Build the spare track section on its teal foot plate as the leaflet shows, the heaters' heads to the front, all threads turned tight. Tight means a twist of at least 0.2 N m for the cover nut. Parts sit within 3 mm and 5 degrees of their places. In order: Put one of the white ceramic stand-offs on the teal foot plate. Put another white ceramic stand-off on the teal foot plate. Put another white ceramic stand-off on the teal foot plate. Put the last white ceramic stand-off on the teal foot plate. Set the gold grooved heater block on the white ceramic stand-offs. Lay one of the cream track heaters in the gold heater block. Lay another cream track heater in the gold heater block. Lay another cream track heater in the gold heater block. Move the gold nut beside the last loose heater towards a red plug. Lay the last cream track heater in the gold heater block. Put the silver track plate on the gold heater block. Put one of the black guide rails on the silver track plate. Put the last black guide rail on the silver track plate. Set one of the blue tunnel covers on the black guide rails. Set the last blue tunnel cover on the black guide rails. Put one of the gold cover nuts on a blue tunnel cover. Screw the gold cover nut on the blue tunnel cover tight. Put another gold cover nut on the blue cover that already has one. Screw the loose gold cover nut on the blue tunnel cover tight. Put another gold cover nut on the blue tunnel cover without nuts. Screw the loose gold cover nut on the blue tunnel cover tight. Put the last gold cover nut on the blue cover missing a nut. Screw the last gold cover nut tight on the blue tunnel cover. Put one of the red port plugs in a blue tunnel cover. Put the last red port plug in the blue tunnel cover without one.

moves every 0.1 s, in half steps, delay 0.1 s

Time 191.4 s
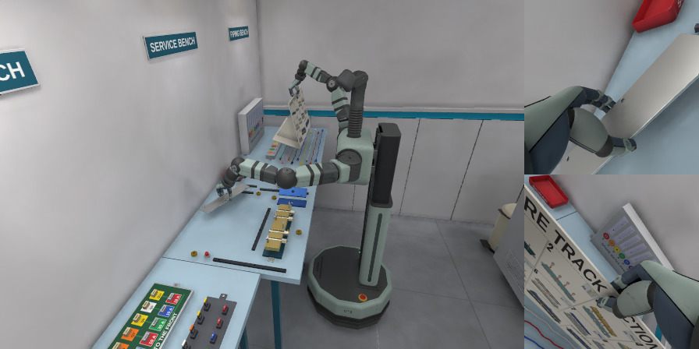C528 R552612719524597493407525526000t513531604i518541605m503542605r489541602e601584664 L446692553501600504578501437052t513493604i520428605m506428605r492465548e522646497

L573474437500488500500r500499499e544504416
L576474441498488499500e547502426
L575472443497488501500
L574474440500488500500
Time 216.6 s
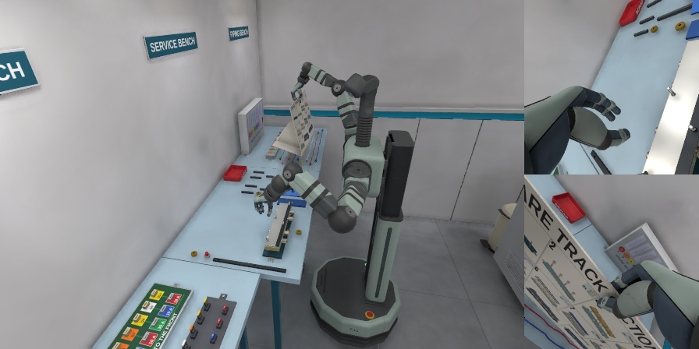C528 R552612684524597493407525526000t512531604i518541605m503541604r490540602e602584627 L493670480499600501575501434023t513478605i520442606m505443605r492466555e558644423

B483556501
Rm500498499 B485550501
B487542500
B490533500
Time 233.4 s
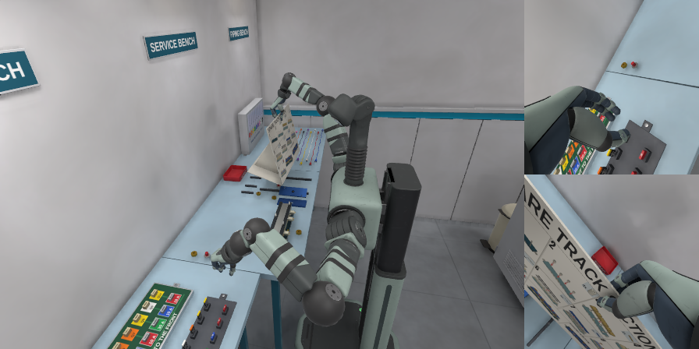C528 R518612608524597493407525526000t513532604i518542605m503543605r490541602e567584555 L461671410499600502579502439024t513479604i519443605m505443605r492466555e527636351

L499494474
hold
hold
hold
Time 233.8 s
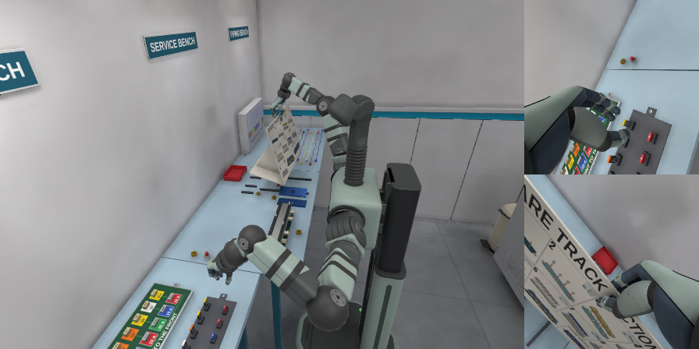C528 R518612608524597493407525526000t513532604i518542605m503543605r490541602e567584555 L460670403499600500575501434024t513479604i519443605m505443605r492466555e528638350

R491500479
R478504457
R466506438
R459506427
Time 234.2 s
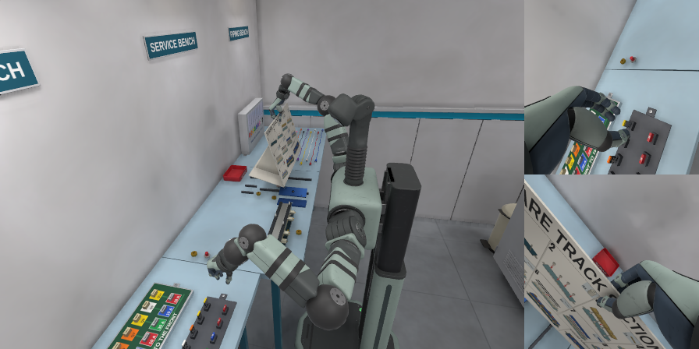C528 R515613604524597493407525526000t513532604i518542605m503542605r490540602e569583554 L460670403499600500576501435024t513479604i519443605m505443605r492466555e528638350

R456508424 L501500498
R457508426500498500500
R456508428
R457508426
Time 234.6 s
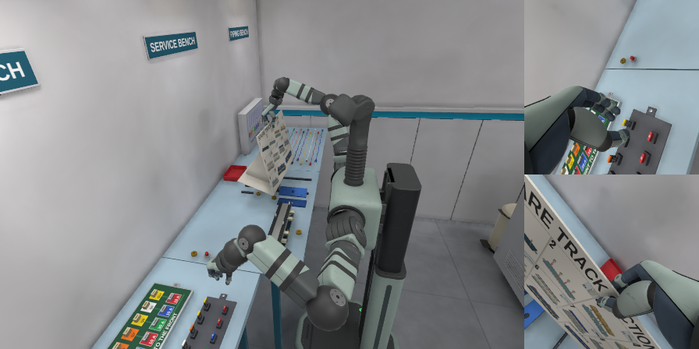C528 R504615586524597494406525525000t513532604i518542605m503543605r490541602e570581550 L459670403499600500576501435024t513479604i519443605m505443605r492466555e528638350

R457510426
R457510426
R455510426
R455508426t501526488i497481490
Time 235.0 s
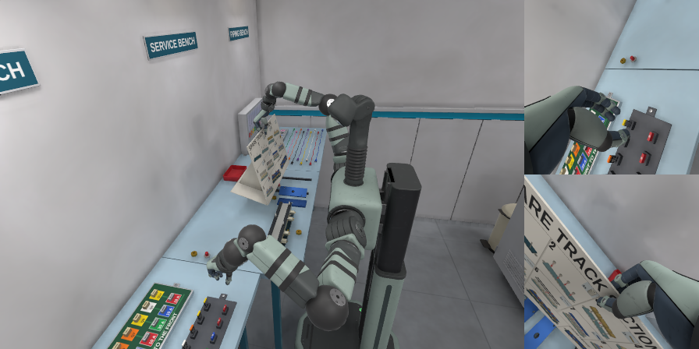C528 R494618570524597494406525525000t513532604i518542605m503543605r490541602e567581547 L459670403499600500576501435024t513479604i519443605m505443605r492466555e528638350

R457508426
R457508426499498502500
R458510429e457508478
R458510429e452510474
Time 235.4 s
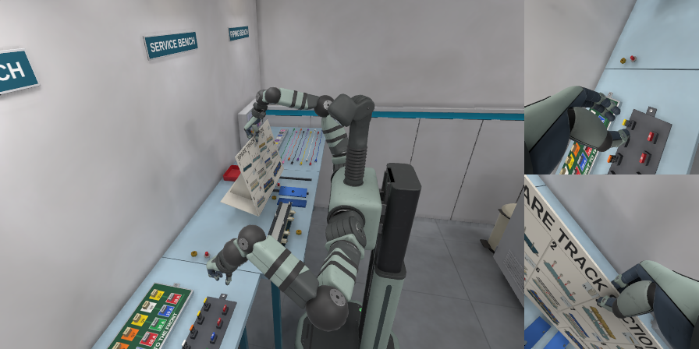C528 R485620555524597494406525525000t513532604i518542605m503543605r490540602e562581544 L459670403499600500576501435024t513479604i519443605m505443605r492466555e528638350

R461510434e456508469
R463512439e463506469
R469514446
R473514452
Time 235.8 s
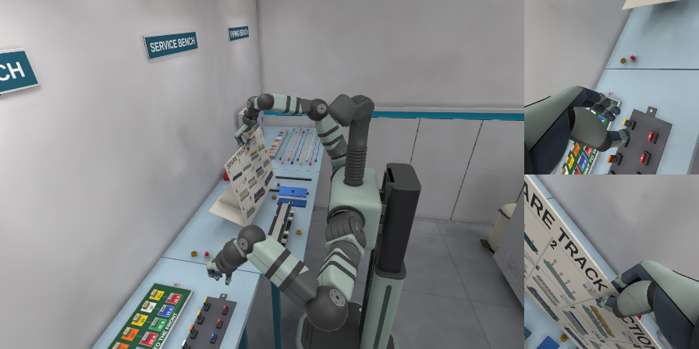C528 R475623540524597494406524524000t513532604i518542605m503543605r490541602e553582538 L459670403499600500576501435024t513479604i519443605m505443605r492466555e528638350

R474514454500498500500
R474516456
R476516457
R476518457
